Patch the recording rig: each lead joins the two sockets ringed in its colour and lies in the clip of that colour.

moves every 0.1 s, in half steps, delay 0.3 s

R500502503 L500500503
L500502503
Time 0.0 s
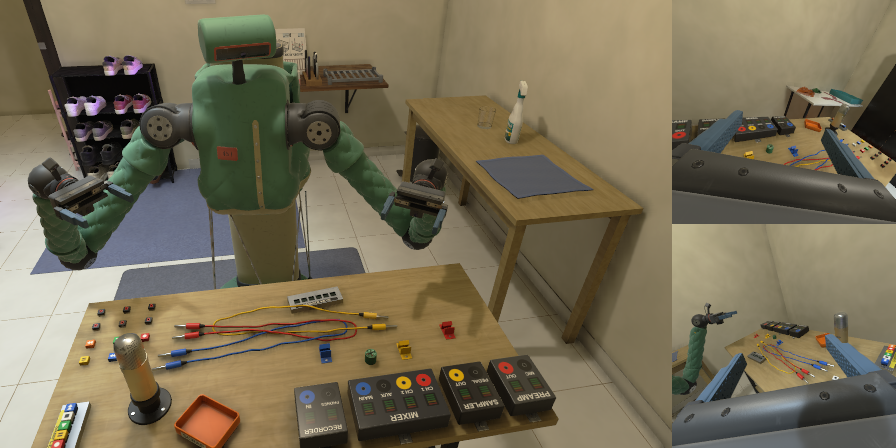C534 R373638465586508449448503414110e284736554 L542642458460507409408494540110e579739584

hold
Re503494500 Le500494497
R498502501
Re506492508 Le495490504
Re508490511 L498502501e492488506
Re508488514 Le489486508
Re508488514 Le489488508
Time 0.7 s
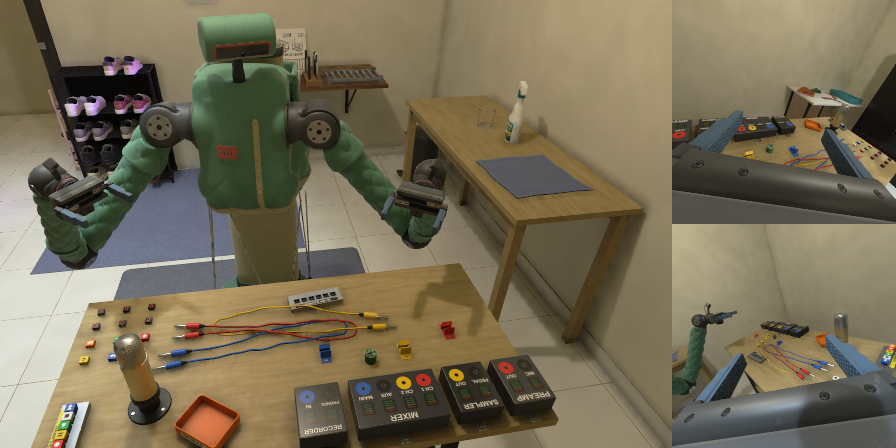C534 R373638465586508449448503414110e285736556 L542643458460507409408494540110e578738585

Re509486516 Le490484510
Re509484518 Le487482512
Re511482522 Le485482514
Re512482523 Le483480518
Re514480525 Le483478518
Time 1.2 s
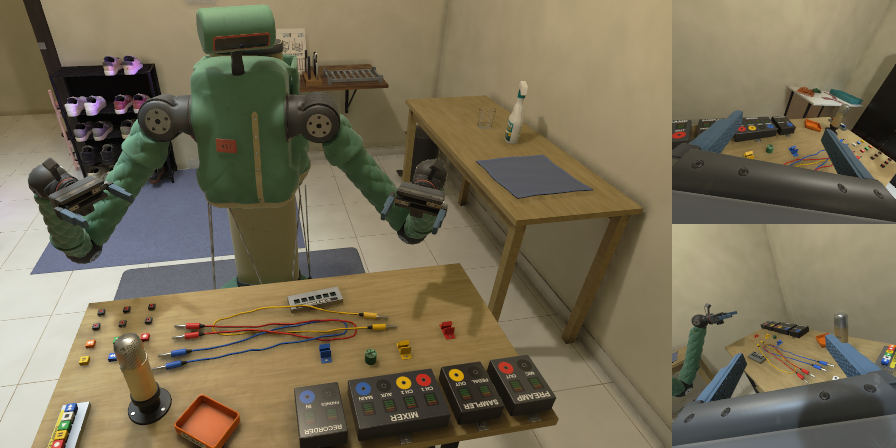C534 R373638465586507449448503414110e288733562 L542642458460507409408494540110e573735590

Re512478526 Le482476519
Re513476528 Le480474520
Re514474529 Le480470520
R498504501e514474529 Le480470520
Re514472529 Le480470520
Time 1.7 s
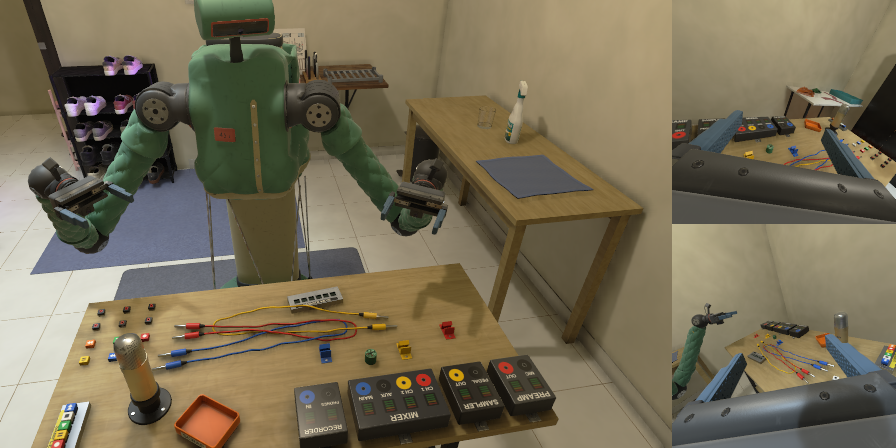C534 R373638465586507449449503414110e292727571 L542642458460507409408494540110e567729597

Re515472526 Le482470519
Re515470526 Le482468519
Re514470525 Le482468519
Re514468525 Le483468518
Re514468525 Le483466518
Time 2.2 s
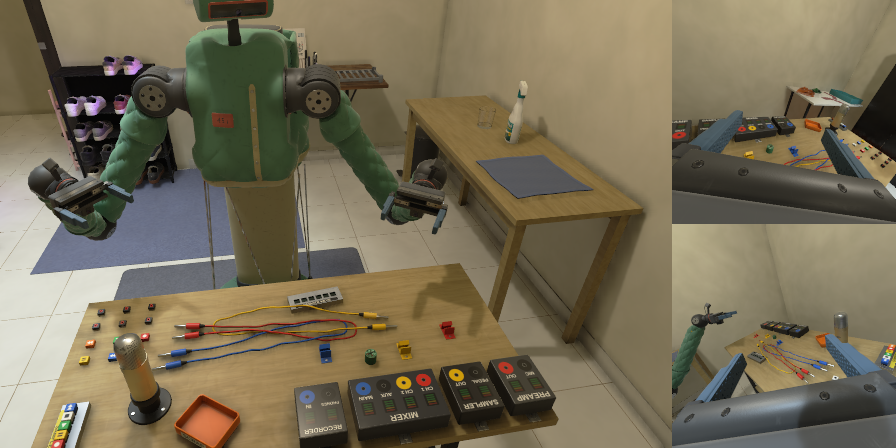C534 R373638465586507449449503414110e297720580 L542643458460507409408494540110e561721604

Re514468525 Le483466518
Re514468522 Le484466515
Re514466522 Le484466515
Re513466520 Le485464514
R500500503e513464520 Le485464514
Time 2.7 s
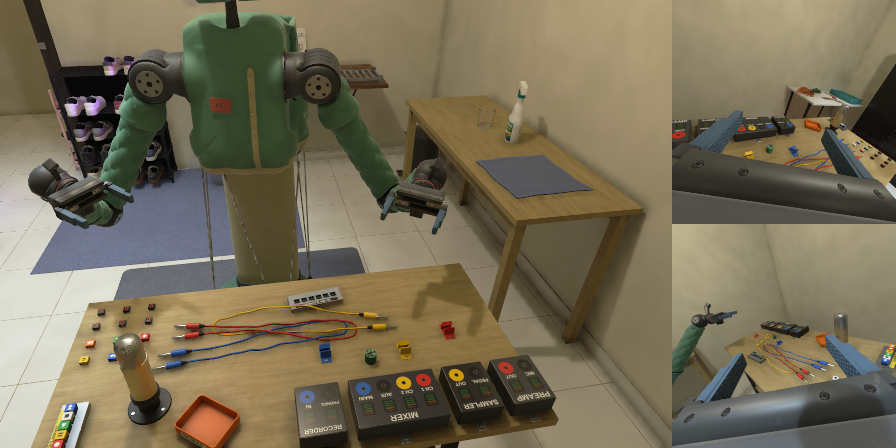C534 R373638465586507449449503414110e301712589 L542643458460507409408494540110e555712611

Re513466520 Le485464514
Re513464518 Le485464514
Re513466518 Le486464511
Re512466516 Le487464510
Re512464516 Le487464510
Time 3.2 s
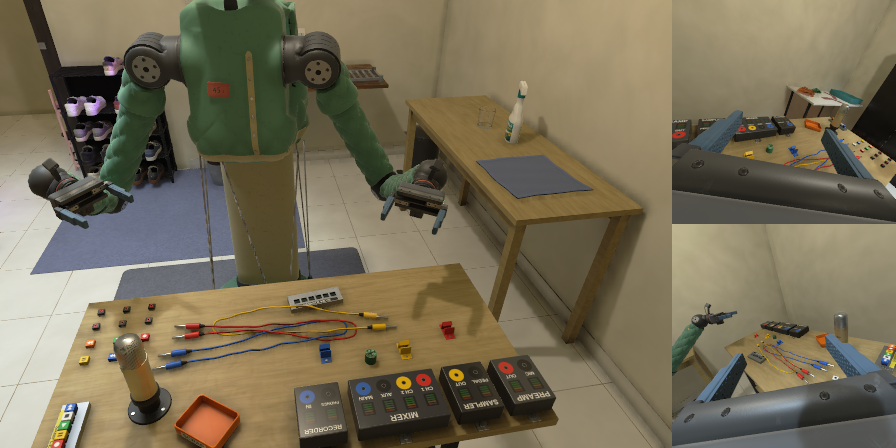C534 R373638465586507449449503414110e305703597 L542643458460507409408494540110e550702616

Re511466514 Le487466510
R498500501e510472510 Le492470506
Re506478505 Le494476502
Re505482504 Le496482501
Re504484502 Le497484500
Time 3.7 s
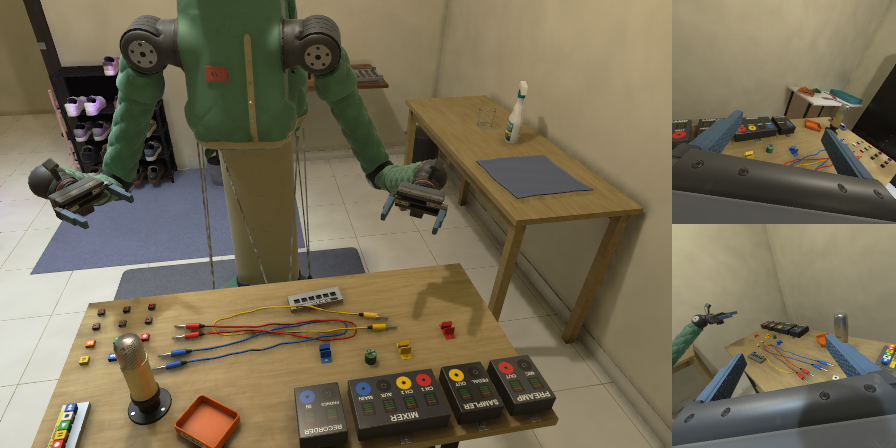C534 R373638465586507449449503414110e309694603 L542643458460507409408494540110e545693621

Re503486500 L500498503e497486500
R500498503 Le499488498
hold
hold
hold
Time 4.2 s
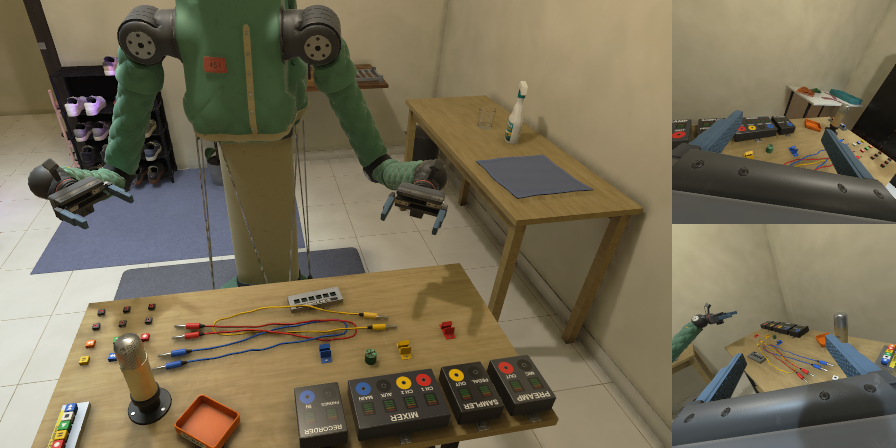C534 R373638465586507449449503414110e311690605 L542642458460507409408494540110e543689622

hold
B500501500
B499507503
B497518507
B495529511
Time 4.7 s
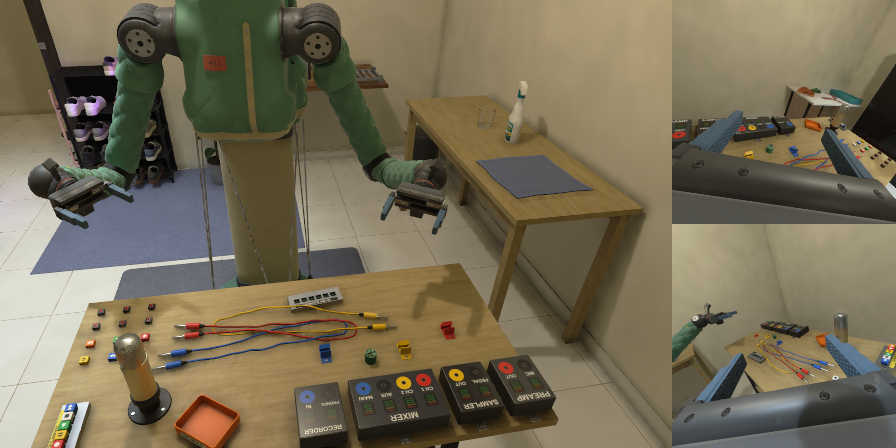C534 R373638465586507449449503414110e311690605 L542642458460507409408494540110e543689622

B494539515
B492546518
B491551520
B491554521
B491554521
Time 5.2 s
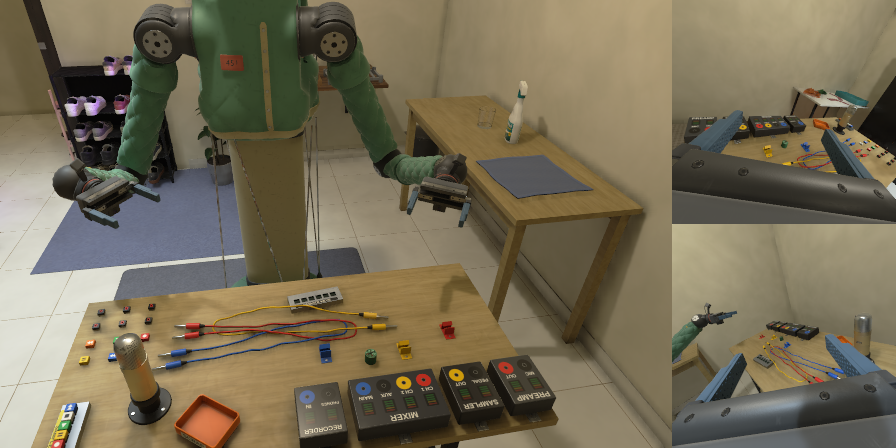C534 R401638466588508454453503412110e328690603 L571643468465507407406494535110e560689631

B492550520
B493544517
B494536514
B495526510
B498515506
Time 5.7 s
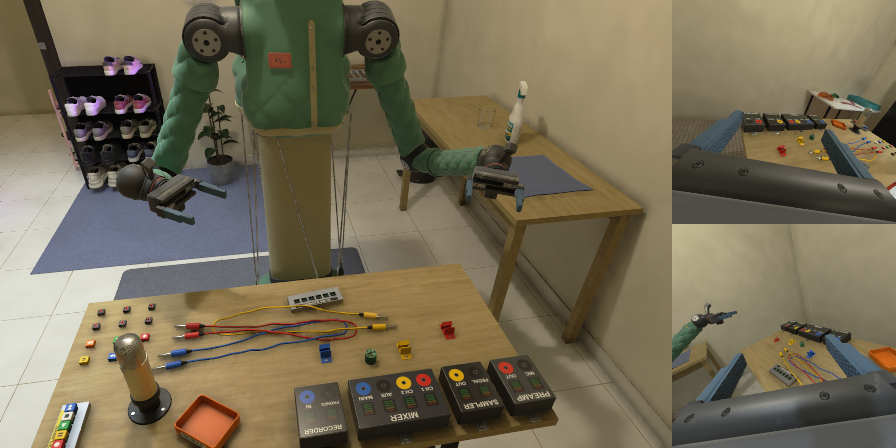C534 R438638470591508460460503409110e356690601 L607643484472507404404494528110e585689646

hold
hold
hold
hold
hold
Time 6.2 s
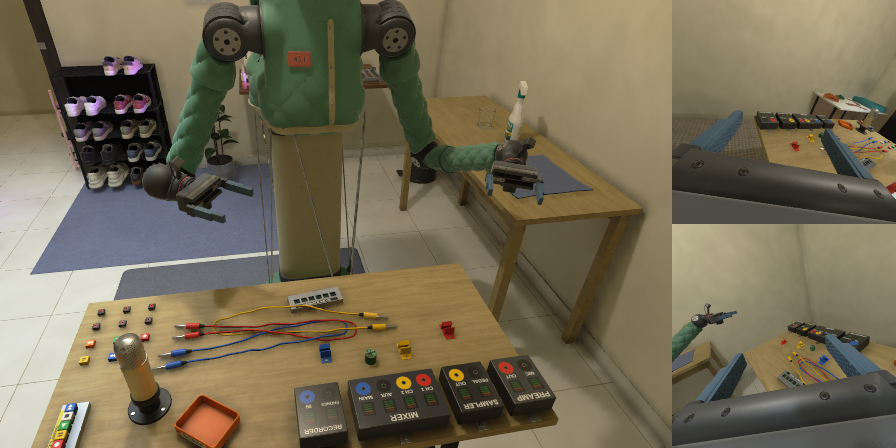C534 R444638470592507461461503408110e364690601 L613642487473507404404495526110e591689650

hold
hold
hold
hold
R497526492503492510490 L466510488508514497492
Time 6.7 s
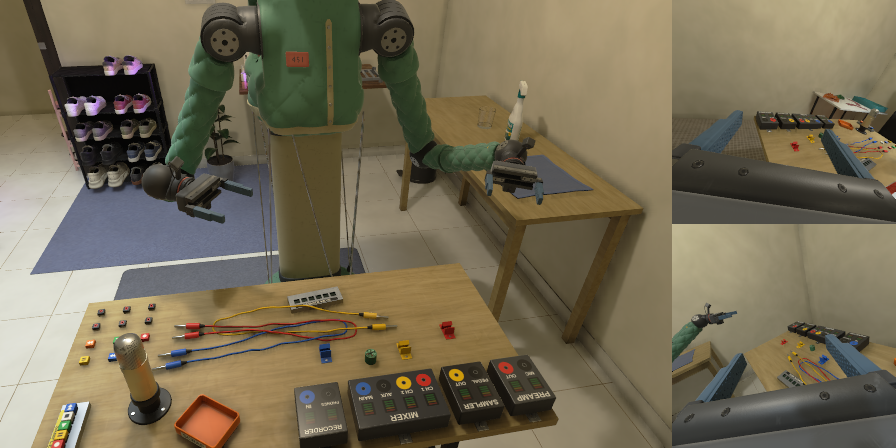C534 R445638470592507461461503408110e364690601 L614642488473507404404494526110e591689650

R492548483507482522479 L436522475514526495484
R490558477509480526500 L426528468517530492500
R489560478509480528490 L426528468516532491481
R490558480506478528500 L426524471516532491500
R488554481504478529490e457466430 L425524474516532488492
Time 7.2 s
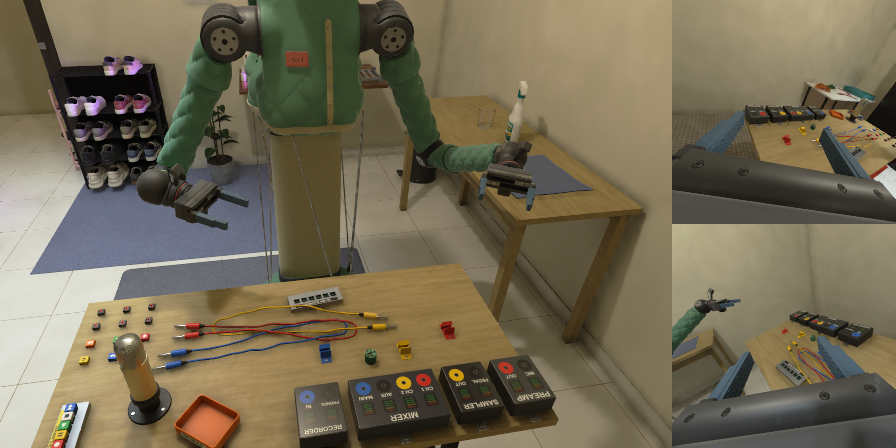C534 R444648466594523473472503404080e355685592 L601647481457518411410495543086e600686646

R488556481504480529500 L428524474516532488500e560480433
R488556481503480528489 L428524474513532488491e552482423
R488556481503480528500 L430524473513532488500e548482421
R487556480502480529490 L430524473512532486492e544480415
R486554478499480528500 L431524474512532486500e537480412
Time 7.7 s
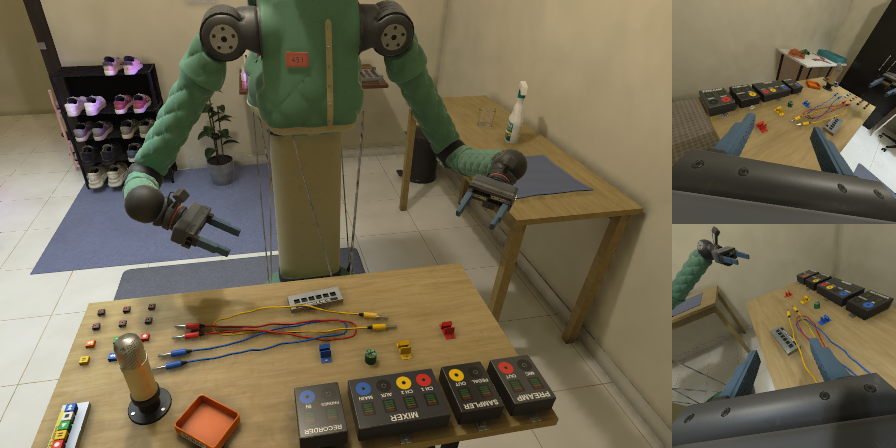C534 R441661461589546491489502401058e344677575 L583653474438533429424496565068e616681631

R486554478497480530489 L431526474511532484492e529482406
R486554478497480530500 L432524473510530483500e522484403
R486554478496480528490 L434524475508530484492e511488402
R486552478495480526500 L434522475508532484500
R486552478495480526490 L432524473508532484491
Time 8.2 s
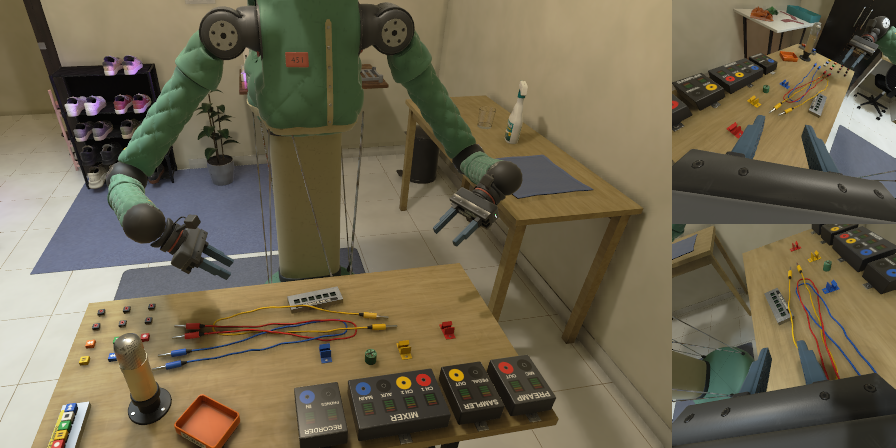C534 R438677454573568507508501400037e339669559 L564660466426549454445497584052e624676608

R486552478493480528500 L435524474505530484500
R487554480493482528500 L435524474504530482492
R496556488494488519500 L435522474504532482500e475490396
R505552496496494508500 L438522474504530482492e467490400
R506534501 L438524474501530482500e466486401
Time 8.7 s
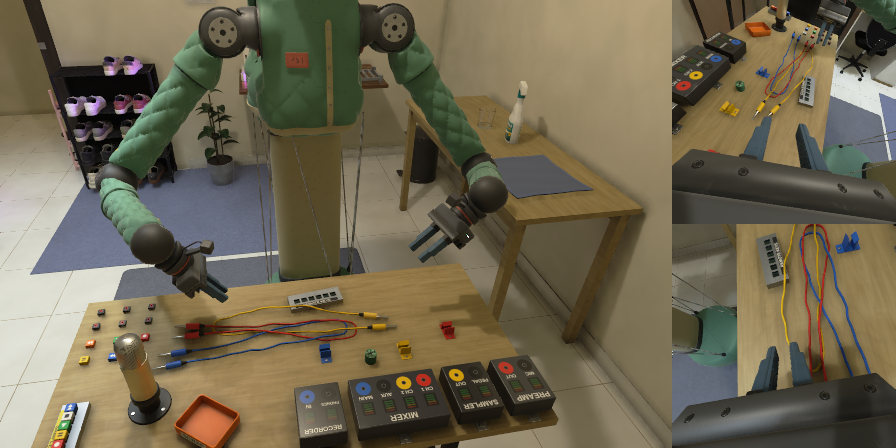C534 R434693447550585515528500404017e339663546 L544667457426565482475498597027e624673583

R501510502498500501497 L440524473500530483494e465484404
R502500503498500501497 L438526471498532481500e458484404
R501498502500500500497 L442530473498530481500
L444534475497530482500
L446538475495530484500
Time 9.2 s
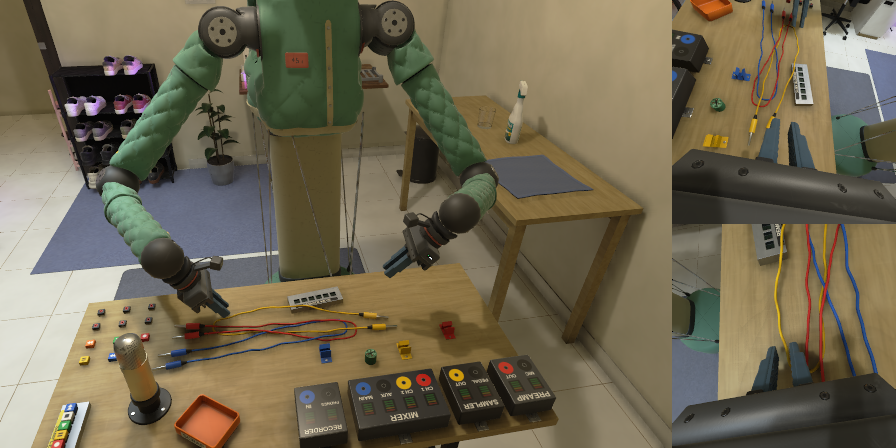C534 R434699447548587514529500404014e340664545 L528674450435576502501499600013e615670558

R502500503 L449542476494530482500
L454546479495530484500
L466552488497518490500
L473556498498506497500e466512488
L480560503e468520501
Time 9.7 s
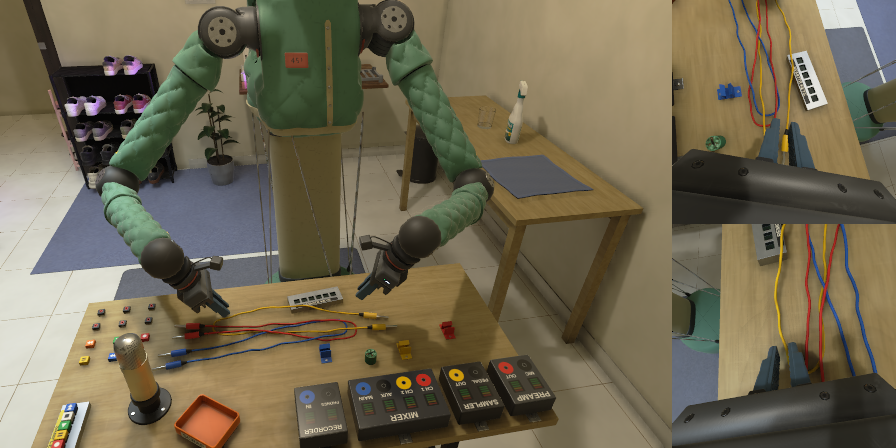C534 R434699447548586515529500404014e341664545 L513685442451586516530500595013e604665540

L485558506
L494536505
hold
L501500502
hold
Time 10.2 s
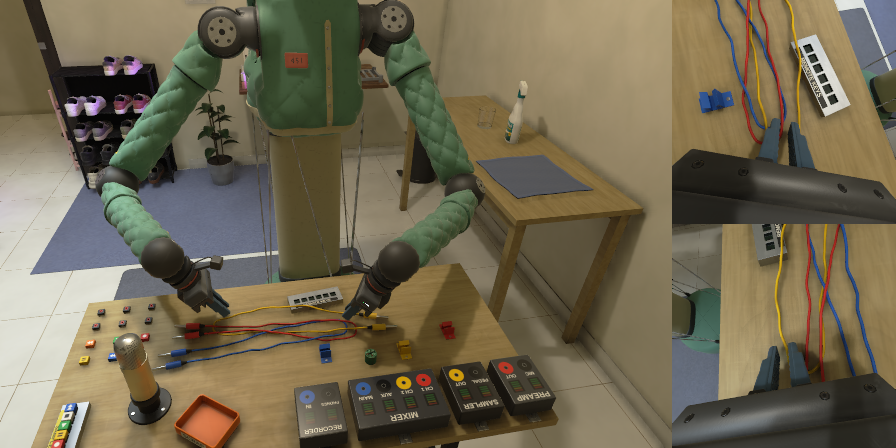C534 R434699447548586515529500404014e340664545 L508699442453586517533500594013e599669540

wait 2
R502500503 L502500503
R504500505
L502500503
hold
R501500502
hold
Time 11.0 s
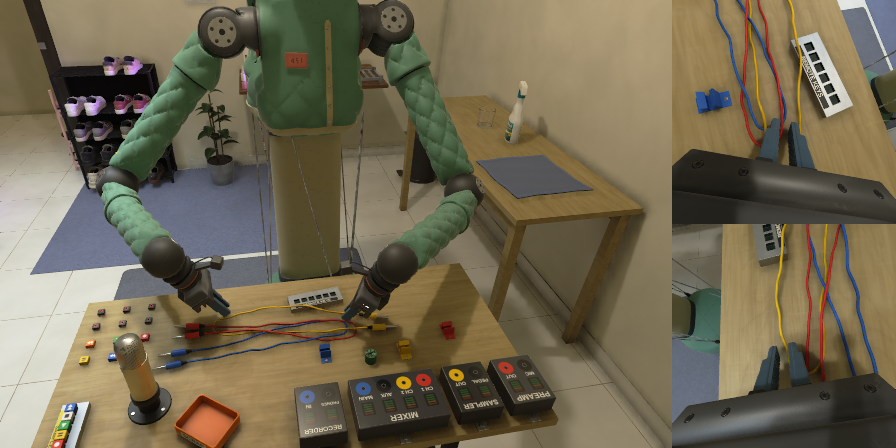C534 R435699447548586515529500404014e341664545 L508698442452586516533500595013e599669541

R501506502 L504504502
R498518501 L504508502
R497524502 L503510500
R498522501 L503510500
R500518500e514510495 L503510500
R501516502e514510495 L504510502
R501514502e511506494 L502508503
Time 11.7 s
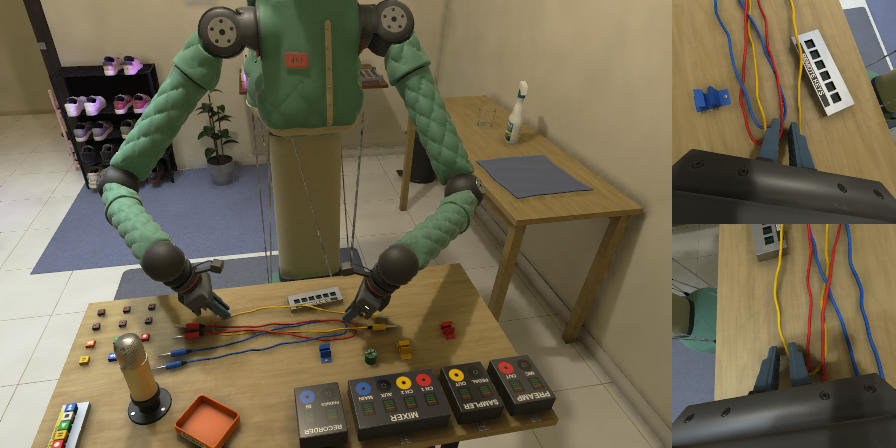C534 R434703447548586515529500404014e341665546 L508700442452586516533500595013e599669541

hold
hold
hold
hold
hold
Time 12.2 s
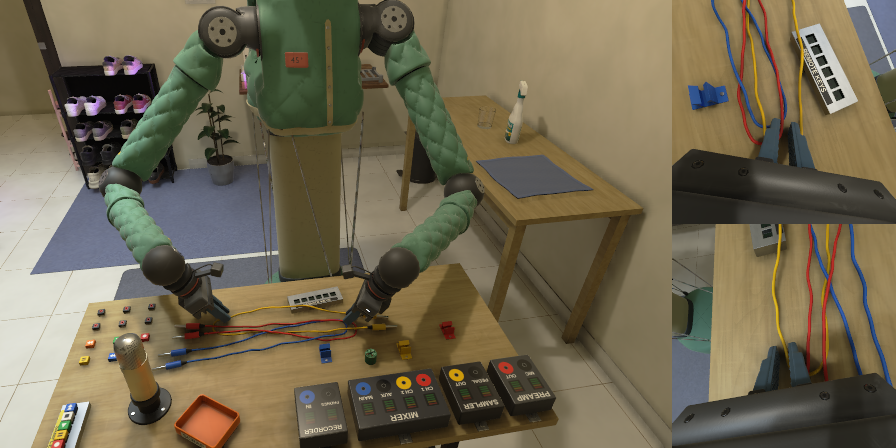C534 R434704447548586515529500404015e342666546 L509702442452586516533500595013e599669541

R501510502 L501504502
R500506503498500501486 L501508502500500500487
R500504503
L501502502
hold
R503504500
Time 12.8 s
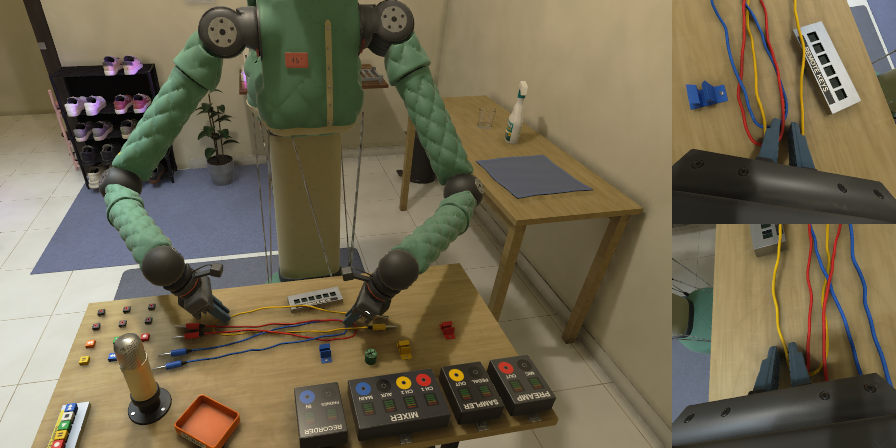C534 R434704447549586515529500404003e342666547 L509703442453586516533500595004e599669541

hold
hold
R503504500498500501500
L511494502
L527480502
L546468505
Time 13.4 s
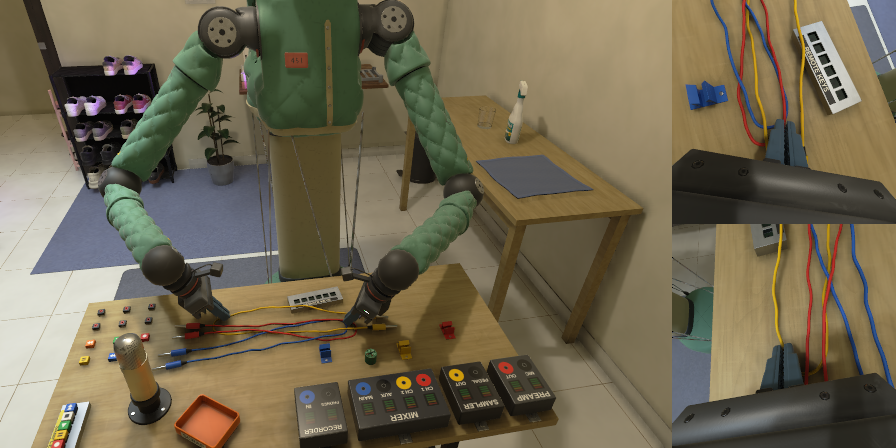C534 R434704447548586515530500405003e342666546 L509703442453586516533500595003e599669541

L563464508e534484505
L573462508e536482508
L578462507e542478509
L580462507e544474509
L582460509e544474509
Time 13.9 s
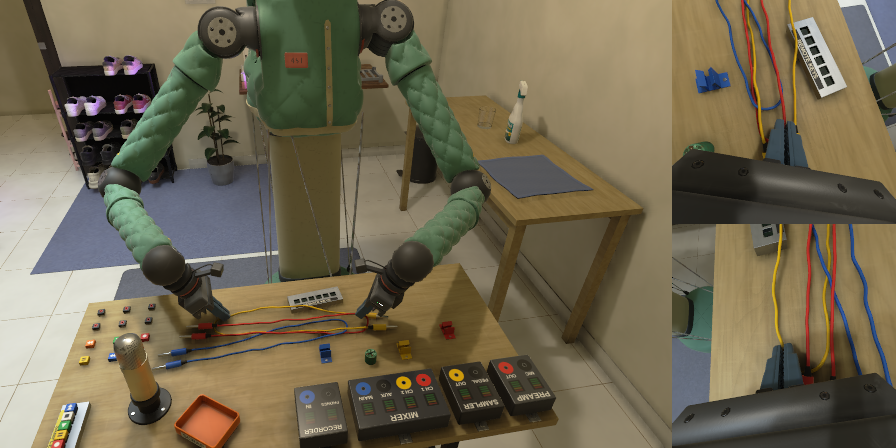C534 R434704447548586515530500405003e342666546 L520696443452586516532500595003e608666544

L582456509e543472508
L579454508e542470506
L570452507e535470504
L565450506e531472502
L559450506
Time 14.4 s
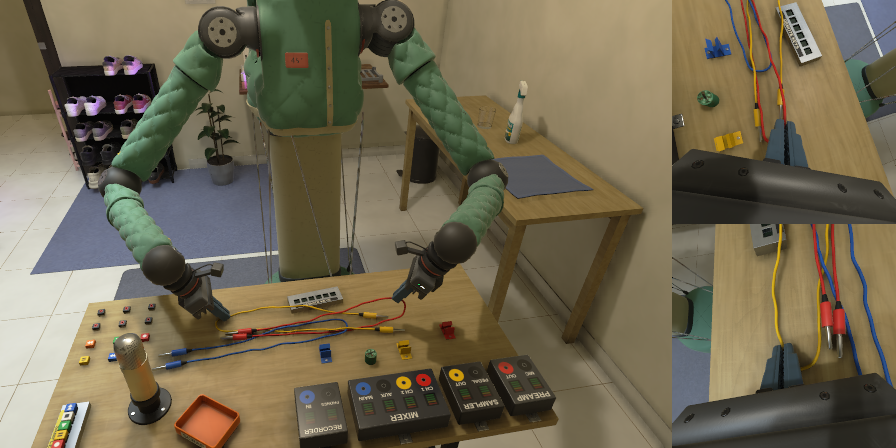C534 R434704447548586515530500405003e341666546 L542684445452586516532500595003e621659549

L559446506e545452494
L556444505501500502500e552440493
L552442506
L550444507e536452495
L549440506501500502500e544438495
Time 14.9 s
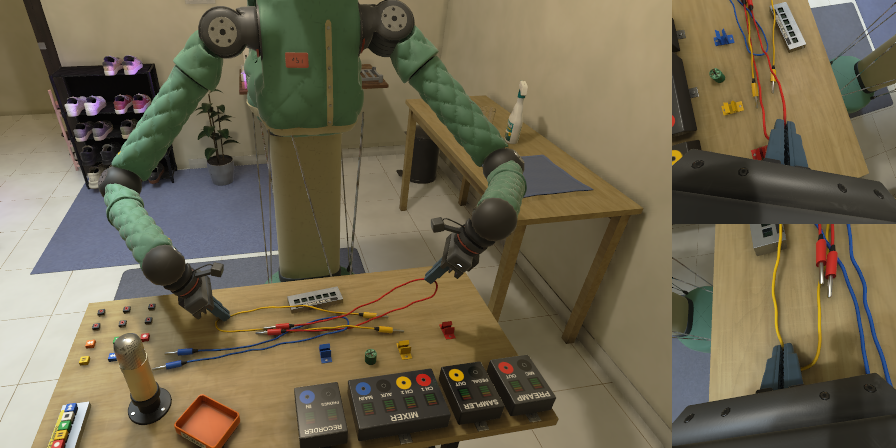C534 R434704447548587515530500405003e341666546 L560668446452586516532500595003e634648551

L549440506e536446495
L551440504
L539456506
L518480504
hold
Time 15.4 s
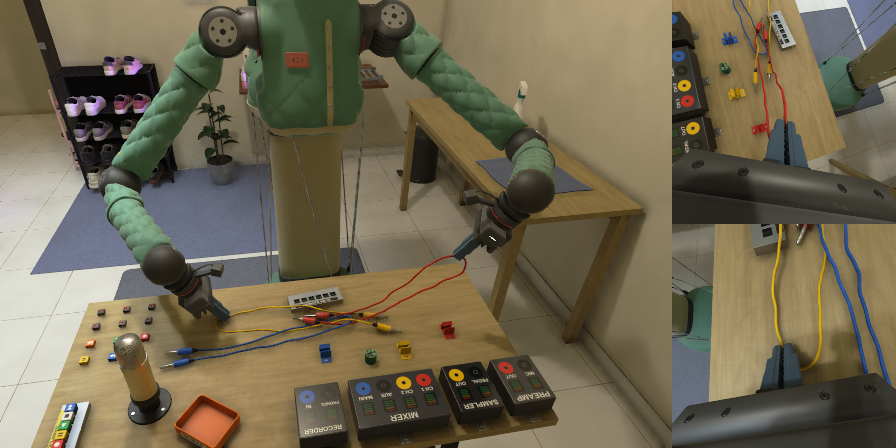C534 R434704447548587515530500405003e341666546 L572653447451586517532500595003e645635553

hold
hold
hold
hold
L498502501
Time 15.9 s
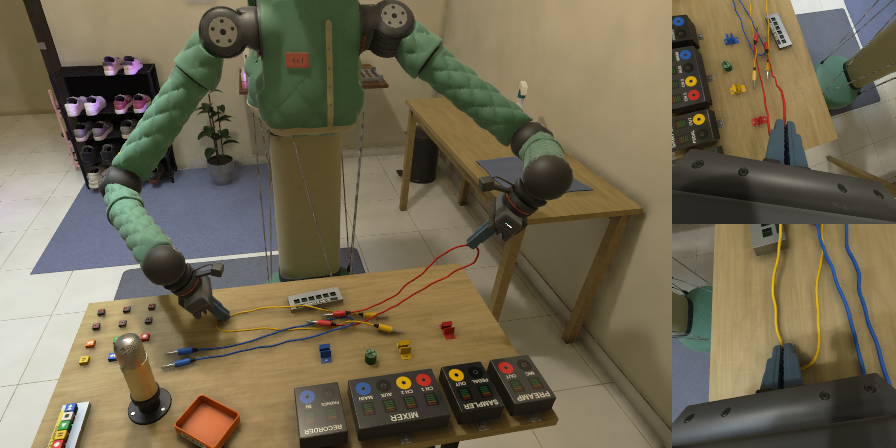C534 R434704447548587515530500405003e341666546 L576649447451586517532500595003e646634553

hold
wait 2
L525484504500500503500e520464497
L552466506e535444504
L566456505
L555456504501500502500
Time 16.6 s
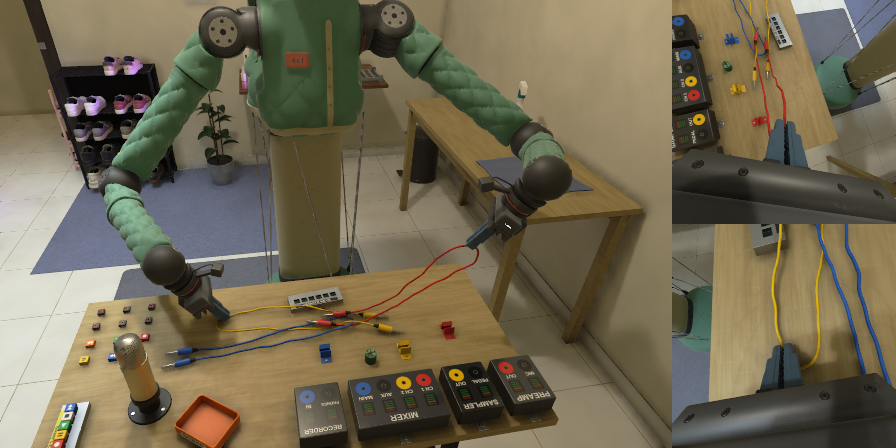C534 R434704447548587515530500405003e341666546 L577648447451585517533500595003e648631553

L524444502501500502500e508468484
L484432499501500502500e506456471
L445430496501500502500e492464456
L418436494e475484444
R500504503 L405440494500500503500
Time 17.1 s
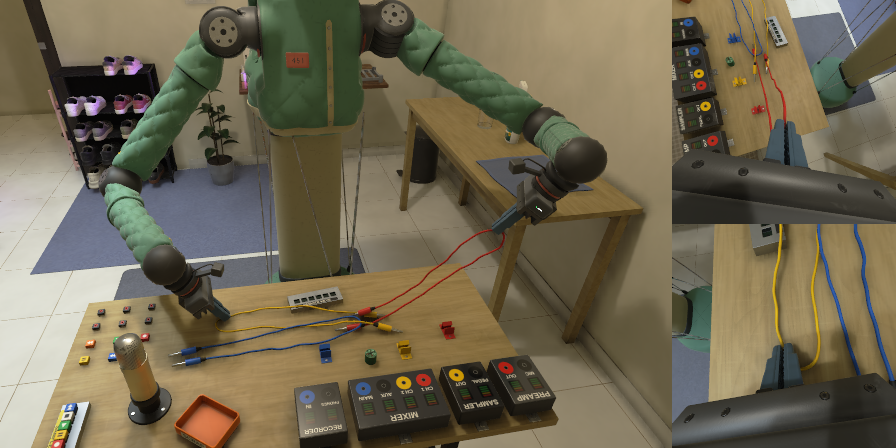C534 R434704447548587515530500404003e341666546 L587636448449584517532500595003e654619554

L405442494501500504500
L408442494
R500504503500500500510 L408440494
R500504503500500500507 L408442494500500503500
R500502503500500500517 L408442494501500504500
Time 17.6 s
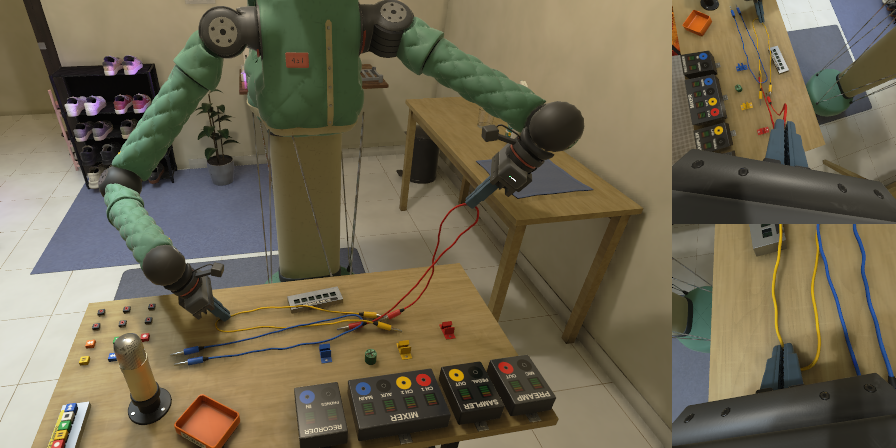C534 R434704447548587515530500404003e341666546 L563617445448583518532500595003e647617540

R501502504 L411434494e465454434
R501496504 L422430496500500503500e472442439
R501472504 L439424498501500504500e465456444
R502446503500502500500 L457426500e467466452
R514436505500510497500 L474426499501500504500e473466460
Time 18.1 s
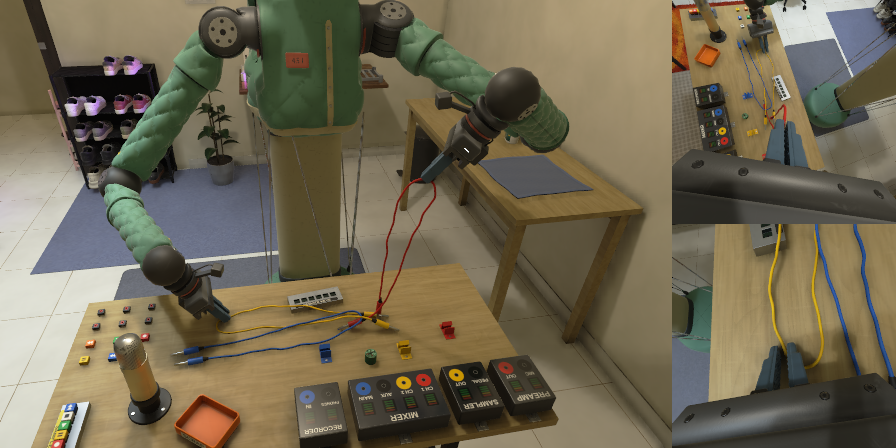C534 R434703447548586515530500405020e341666546 L538599443446582519532500595003e638608524

R528438507501518494506 L483424500e475464464
R539448508501526492500 L490424503500500503500e479464468
R546454511502532489503 L492424503500500503500e484454472
R550454513502536486500 L494422502502500503500e485450474
R548456511499536486504 L494428502502500503500e484456475
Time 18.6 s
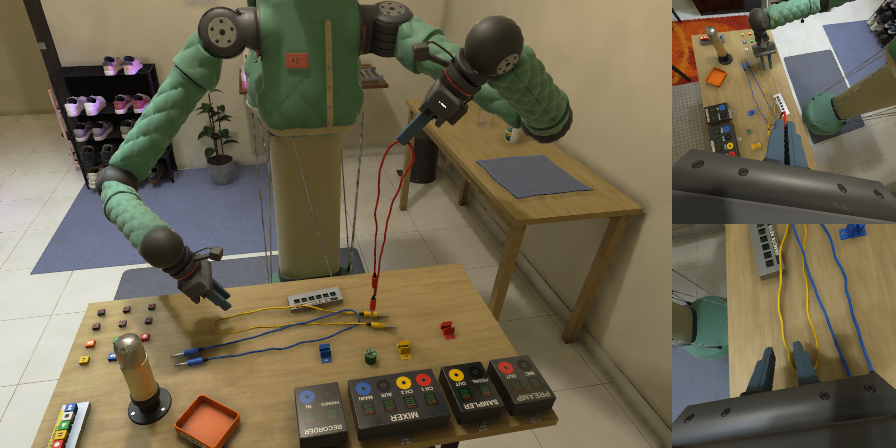C534 R439688448552585509518500402026e341665547 L530579442444580519533500595003e632599515

R548456511499536486500 L496456501e486474481
R549454508498536487504
R549456508498536487500
R549454508498536487503e548536514
R546456511496536488500e552538513 L504500505498500501500
